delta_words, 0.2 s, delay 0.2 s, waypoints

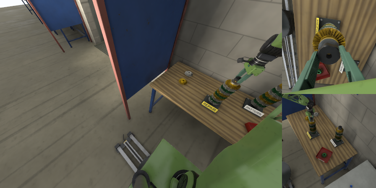R 692 479 478, 0 100 0, 37 0 93, 46. Base. Camera 801, 0 81 59, 100 0 0

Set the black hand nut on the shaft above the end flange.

R down 1 cw 38 close 13 B500501500
